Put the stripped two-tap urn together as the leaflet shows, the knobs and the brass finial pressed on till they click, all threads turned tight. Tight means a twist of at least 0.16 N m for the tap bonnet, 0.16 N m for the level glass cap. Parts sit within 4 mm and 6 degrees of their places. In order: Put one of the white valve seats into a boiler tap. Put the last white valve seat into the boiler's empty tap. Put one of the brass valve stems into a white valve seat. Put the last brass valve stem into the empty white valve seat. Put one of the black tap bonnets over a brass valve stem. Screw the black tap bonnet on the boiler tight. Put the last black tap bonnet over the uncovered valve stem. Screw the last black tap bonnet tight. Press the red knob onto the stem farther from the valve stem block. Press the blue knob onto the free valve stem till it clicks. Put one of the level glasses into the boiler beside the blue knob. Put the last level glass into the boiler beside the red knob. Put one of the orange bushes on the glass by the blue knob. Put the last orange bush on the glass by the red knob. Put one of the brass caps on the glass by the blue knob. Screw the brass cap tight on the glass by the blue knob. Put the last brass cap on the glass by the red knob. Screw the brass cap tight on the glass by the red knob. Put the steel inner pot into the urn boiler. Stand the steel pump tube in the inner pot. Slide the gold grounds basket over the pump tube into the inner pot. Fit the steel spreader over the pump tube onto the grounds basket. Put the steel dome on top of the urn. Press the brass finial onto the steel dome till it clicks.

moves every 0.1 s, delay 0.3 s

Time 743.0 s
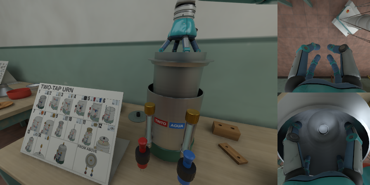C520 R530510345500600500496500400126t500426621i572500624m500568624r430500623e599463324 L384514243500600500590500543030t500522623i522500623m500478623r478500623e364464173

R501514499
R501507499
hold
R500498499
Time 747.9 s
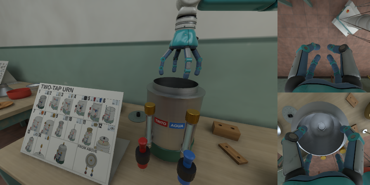C521 R538514340500600499496499400108t500439623i560500623m500561623r439500623e605467319 L387515240500600500591500542030t500522623i522500623m500478623r478500623e367466171

R513499494500499500500
R507499497
hold
hold
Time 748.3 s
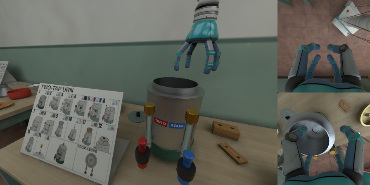C521 R549511336500600500499500400108t500439623i560500623m500561623r439500623e616460309 L387515241500600500591500542030t500522623i522500623m500478623r478500623e367466171

hold
B500500503
R501499499 B500500510
B499500523
R500498499 B499500536
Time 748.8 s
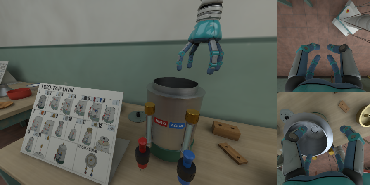C521 R550511336500600500499500400108t500439623i560500623m500561623r439500623e616460309 L387515240500600500591500542030t500522623i522500623m500478623r478500623e367466171

B499502546
L499499499 B499503555
R499500501 B498504563
B498505570
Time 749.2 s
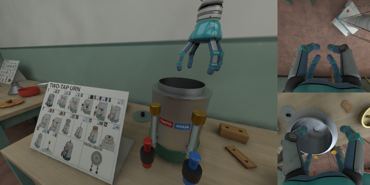C521 R550516335500600500500500400108t500439623i560500623m500561623r439500623e617466309 L388521238500600500590500543030t500522623i522500623m500478623r478500623e369471169

B498507573
R499499500 B498509576
B498511579
L500499499 B498513577
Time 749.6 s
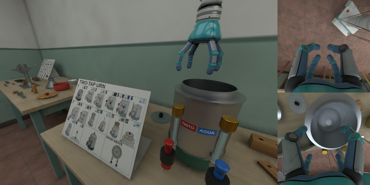C521 R546515337500600500502500400108t500439623i560500623m500561623r439500623e613465312 L386519237500600500589500545030t500522623i522500623m500478623r478500623e367470167

B496515569
B495518563
R501498499 B495520560
B495522553
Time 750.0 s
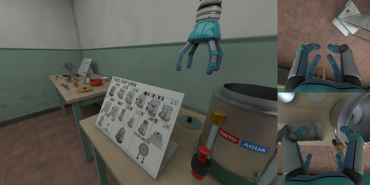C520 R547509340500600500503500400108t500439623i560500623m500561623r439500623e614458316 L387513240500600500589500545030t500522623i522500623m500478623r478500623e369463170

B495524543
B496525534
R502499499 B496527523
L500499501 B497528511
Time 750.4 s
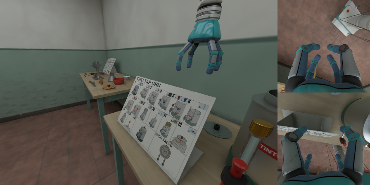C521 R544510340500600500502500400108t500439623i560500623m500561623r439500623e611460315 L384515240500600500590500544030t500522623i522500623m500478623r478500623e365465170

B504528509
B516529504
R498500501 B530528485
R499501504499500500500 L498501506 B541526477
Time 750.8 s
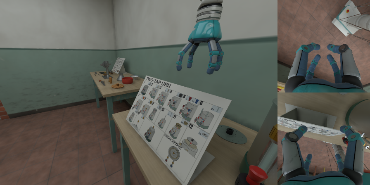C521 R546510339500600500501500400108t500439623i560500623m500561623r439500623e613460313 L384515241500600500590500543030t500522623i522500623m500478623r478500623e365465172

B550525477
B558524477
B561523477
B560522477
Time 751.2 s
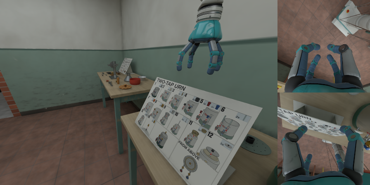C521 R550511343500600500500500400108t500439623i560500623m500561623r439500623e617461316 L388516247500600500590500543030t500522623i522500623m500478623r478500623e368466177

B556521477
B550520477
R501498498 B539520477
B526520477
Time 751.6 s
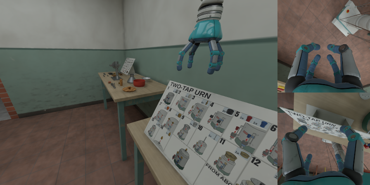C521 R549512340500600500500500400108t500439623i560500623m500561623r439500623e616461312 L386516244500600500590500543030t500522623i522500623m500478623r478500623e367467175

B513519476
B505520473
B501518479
B500517483
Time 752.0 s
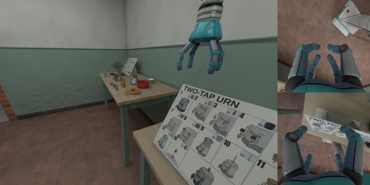C521 R552510340500600499500499400108t500439623i560500623m500561623r439500623e620459313 L390514244500600500590500543030t500522623i522500623m500478623r478500623e371464174

B500517480
B500516475
L502498499 B499515470
B499514465
